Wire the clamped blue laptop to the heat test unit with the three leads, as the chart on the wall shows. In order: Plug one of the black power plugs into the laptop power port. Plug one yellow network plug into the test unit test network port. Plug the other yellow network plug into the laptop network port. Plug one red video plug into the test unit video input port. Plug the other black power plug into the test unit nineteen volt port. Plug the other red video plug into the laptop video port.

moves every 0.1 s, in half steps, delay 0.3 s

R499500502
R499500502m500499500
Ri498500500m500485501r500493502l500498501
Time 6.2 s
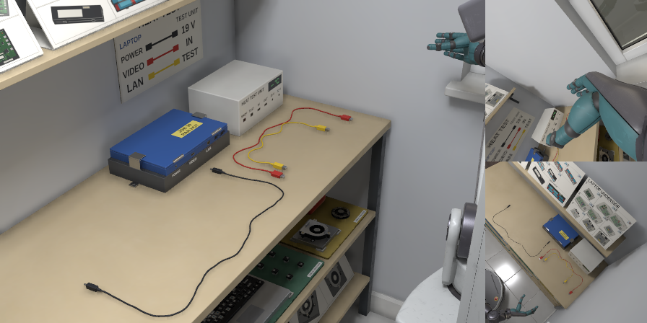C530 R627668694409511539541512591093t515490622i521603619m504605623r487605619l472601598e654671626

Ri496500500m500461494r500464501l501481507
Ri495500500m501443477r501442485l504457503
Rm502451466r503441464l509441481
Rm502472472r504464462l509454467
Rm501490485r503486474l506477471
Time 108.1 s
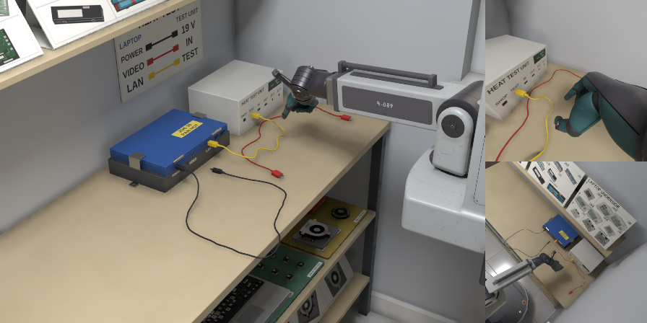C530 R535737734461588526556500583020t515521621i515575623m506536587r491531579l482532570e559691679

R585500566500502497500
R585506563
R584516562
R581534554
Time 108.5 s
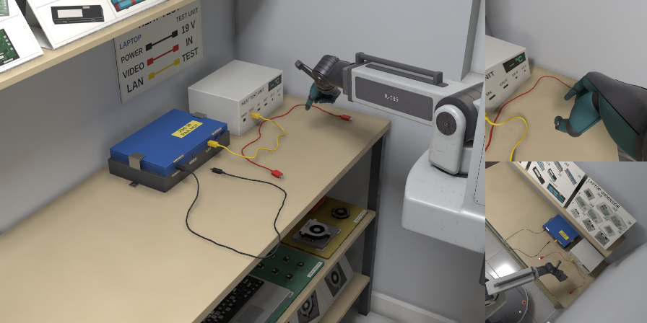C530 R553737749463590524556501583020t515521621i515575623m506536587r491531579l482532570e573690691

R576552548501500502500
R562560539
R545558526
R528544517502500499500
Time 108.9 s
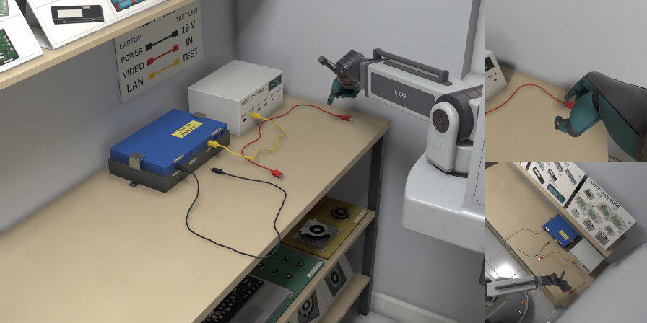C530 R572741762464590524556501583020t515521621i515575623m506536587r491531579l482532570e587693702

R512522506
R501506502
R498500501500502500500
hold
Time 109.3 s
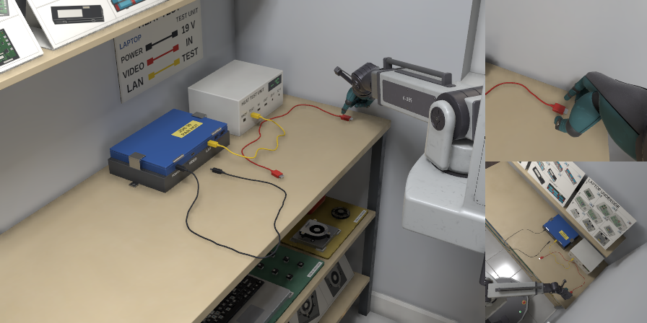C530 R583752768462589525556500583020t515521621i515575623m506536587r491531579l482532570e596703708

hold
R495512514
R494524525
R492532523500502500500
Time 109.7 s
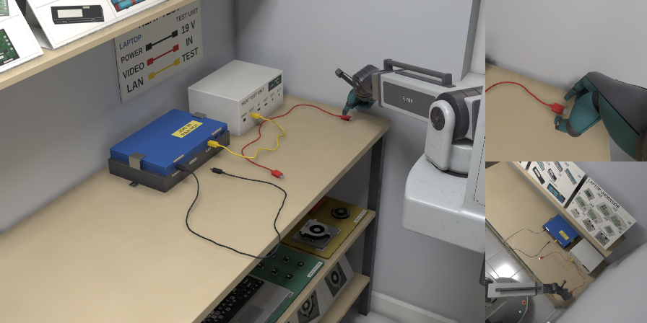C530 R583753768462589525557500582020t515521621i515575623m506536587r491531579l482532570e597704708

R494532515
R496528508
R498522504502500499500
R498512501
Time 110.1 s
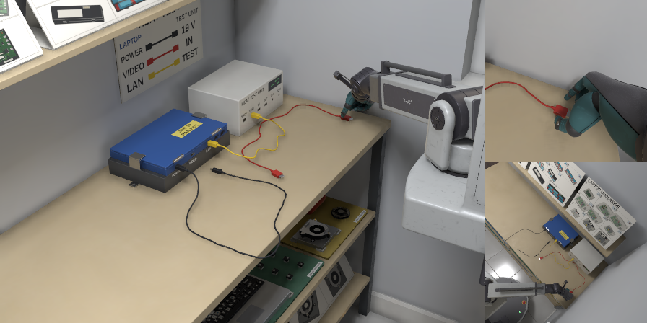C530 R583758772463589526557500582020t515521621i515575623m506536587r491531579l482532570e595708711

Rt500499501
hold
hold
R497502502t499501500i500498500
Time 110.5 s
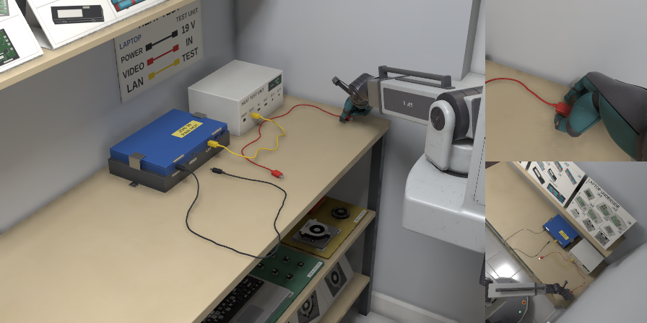C530 R582762773463589526557500582020t516521621i515575623m506536587r491531579l482532570e595711712

R498500504t499504500i500494500
R498500504i500491500
Ri500496500
Rt499504500i500496500
hold
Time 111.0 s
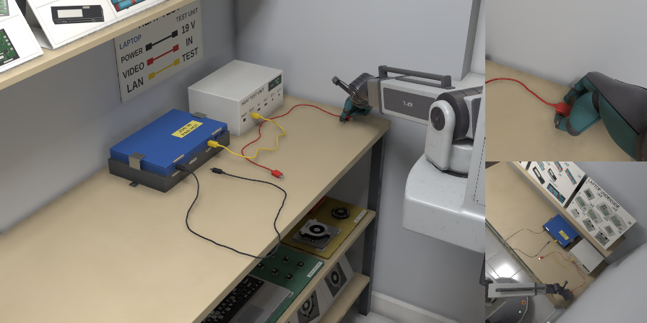C530 R582762773463589526557500582016t516523622i515571623m506536587r491531579l482532570e595711713

Rt499504500
Rt500503499i501495499r500500499
Rt501511497i502487498m500499497r500499496l501500498
Rt502519493i503480494m500498496l501499496
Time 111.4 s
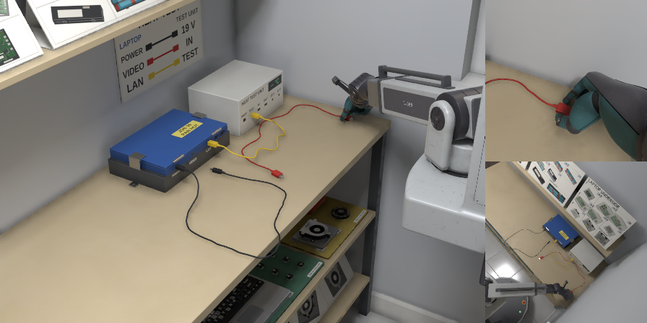C530 R582762773463589526557500582010t515527622i515566623m506536587r491531579l482532570e595711713

R497500500t503525490i505474491m500498496r500499496l502499496
R496500498t502519493i504480494m500498496r500499496l502499496
Rt501513495i502487496m501498496r500499496l501500496
Rt500509497i501491498m501499496r500499496l501499496
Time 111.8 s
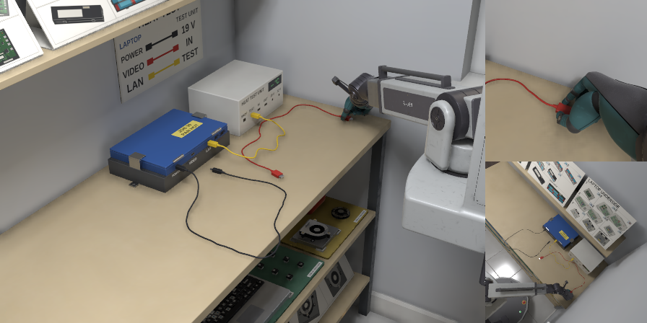C530 R582762773463589526557500582002t515530621i516561622m506535584r491531576l483531567e595711713

Rt501507498i499496499m500499496r500499496l501499496
Rt501505499i500498500m500499496r500499496
Rt502514495i501490497m500500497r500499496l500501499
Rt503526489i504477491r500500497
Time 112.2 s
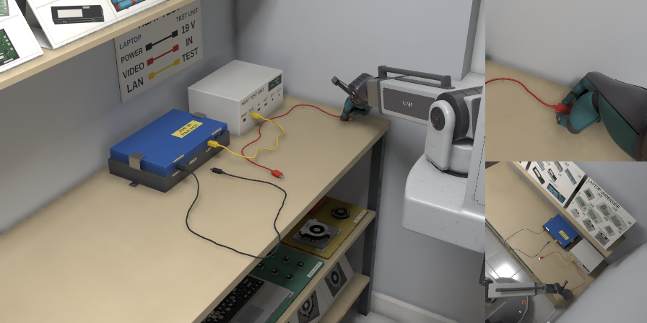C530 R582762773463589526557500582003t515529621i516560622m507533579r492529572l484530562e595711712

Rt505534483i507466485m500500497r500500497l500501500
Ri506466484m500500497r500500496l500500499
R497490500m500500497l500500499
R492472496m500500497r500500496l500500499
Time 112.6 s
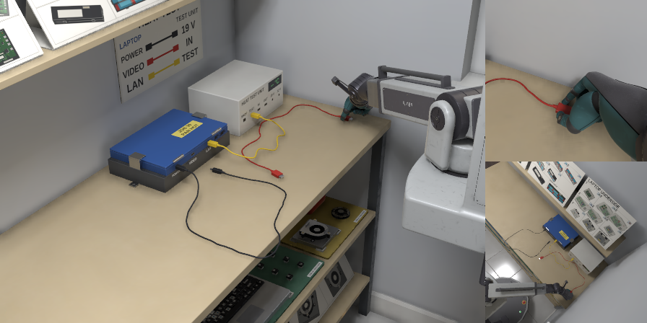C530 R582762773463589526557500582001t515531621i517560622m507532575r492529568l483531559e595711712

R487464490500508500500
R482468483498520501500
R476478478500530500500
R468486474500534500500
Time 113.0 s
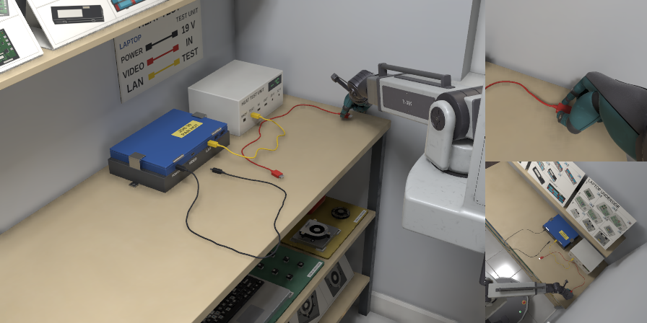C530 R581758772463589527558500582000t515531621i516560622m507532571r492529565l483531557e594709712

R466492471500536500500
R463498468500536500500
R463500468500536500500
R464502469500536500500
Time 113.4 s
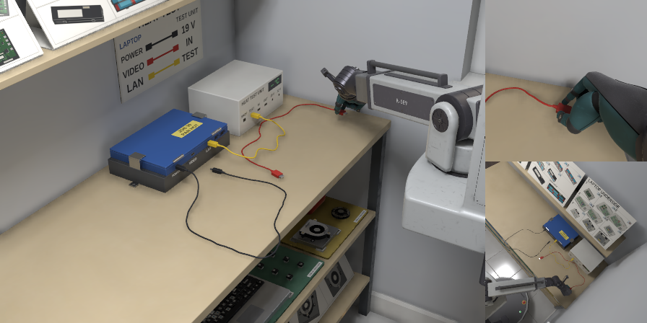C530 R576753767470589534575500567000t515531621i516560622m507532571r492529565l483531557e585704708

R464504469499536498500
R463504470497536500500
R463502470498536501500
R464502469498536501500
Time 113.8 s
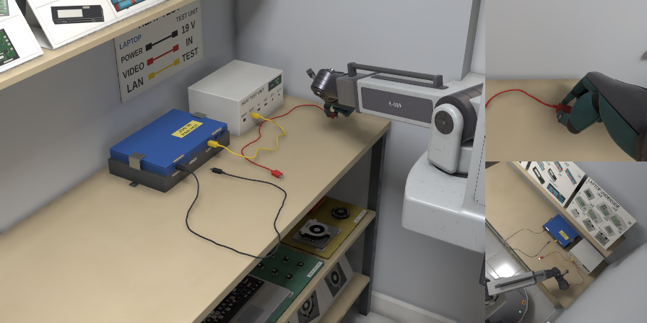C530 R569753760480589542590500544000t515531621i516560622m507532571r492529565l483531557e570704704

R464504469497536500500
R464504469497536500500
R463504470500536500500
R463504470498536501500
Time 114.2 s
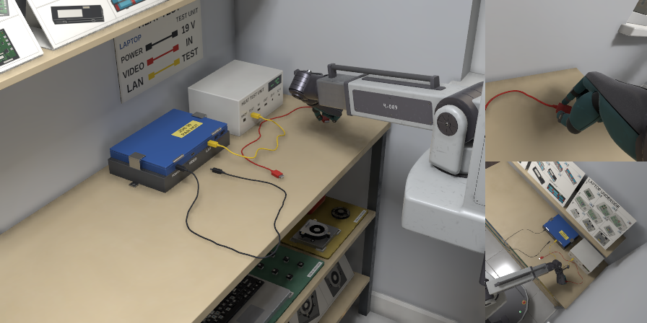C530 R562753753492589545598500518000t515531621i516560622m507532571r492529565l483531557e556705703

R464506472497536500500
R465510474497536500500
R469516476498534501500
R470522477498530501500
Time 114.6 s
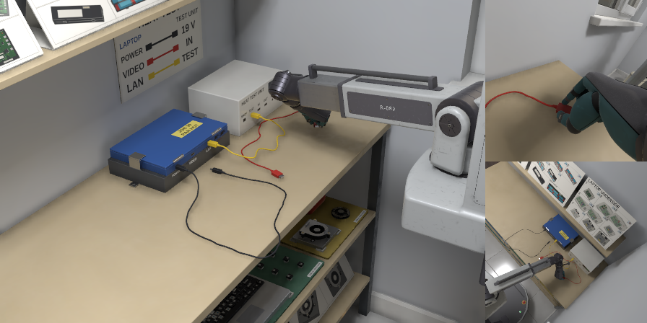C530 R555754746505589546600500490000t515531621i516560622m507532571r492529565l483531557e542705705

R478528484498520501500t507532483m500500499r500500498l501500500
R488534491
R494528495
hold
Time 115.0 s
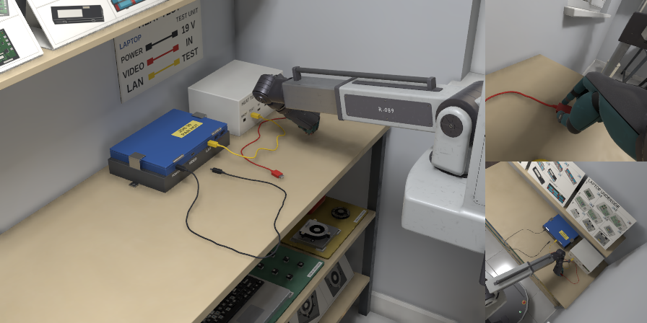C530 R548757741515589544594500467000t515531621i516560622m507532570r492529565l483531557e531708708

R498502501
Rt503532484
hold
Rt501517493i503482494r500500499
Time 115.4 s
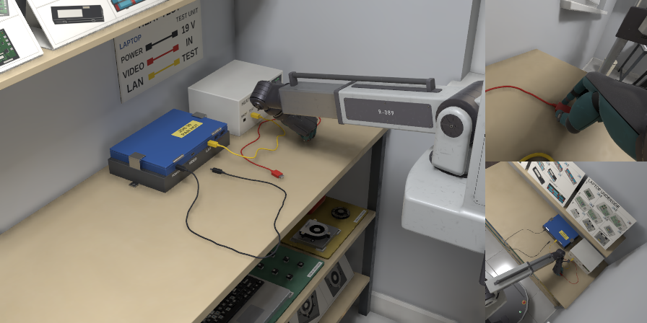C530 R547762740516589543594500465000t518531621i516561622m507532570r492528564l483531556e529712708

Rt501500500i500501500r500500501
R498498501r499500500
Rt500499500r500500499
R500498500i500499500r500500499
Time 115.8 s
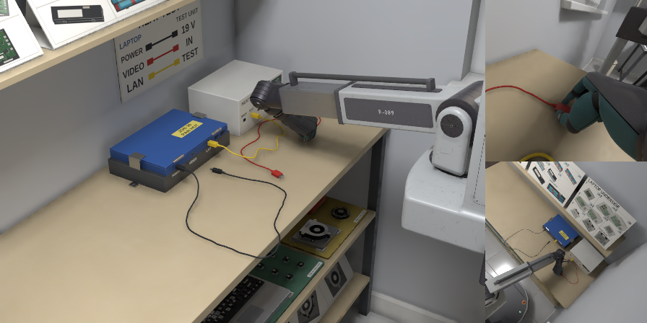C530 R547762740516589543594500466001t518531621i516561622m507532570r492528564l483531556e529712708

R501498502t500499499i499500500
R501486502t500496499i499504500m500500501r500500501l500500501
R500468500500496500500t498492500i499509500m500500503r499501506l499500505
R500466500502488499500t498491501i500511500m500502511l500499507
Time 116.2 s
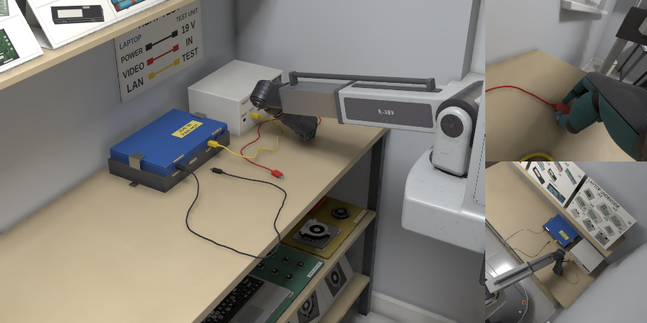C530 R547761740516589543594500466004t518529621i516563622m507532570r492528565l483531556e529712708

R502480499506476498500t498495501m500501507l500501507
R503492498506466498500m499503510r500501503l500501504
R504496499506458498500t499500501m499502507r500501503l500501503
R504494502507452500500m499502507r500501503
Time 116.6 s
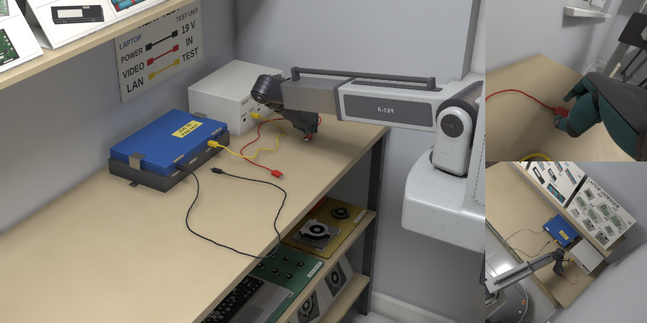C530 R547756740513588545596500472017t517521621i515573623m507533577r492529571l483530562e530708706

R502494503504446499500m500501503r500501503l500501502
R502494506502446499500m500501502r500501503l500501502
R503494508500446500500r500501503l500501505
R502494509497444500500
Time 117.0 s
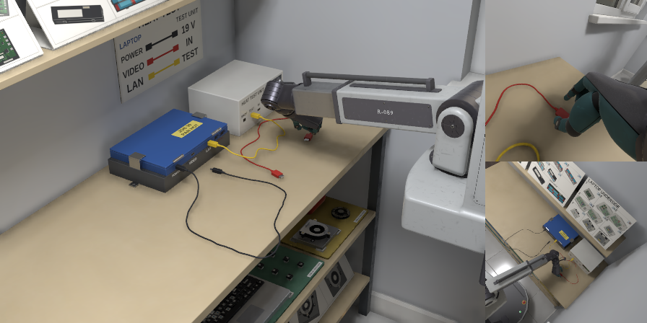C530 R548754740498586551600500505020t516520622i515575623m506536586r492530575l482531565e538707695

R501492512496444498500
R502494513496444498500
R502494513496446498500
R502496513495446496500
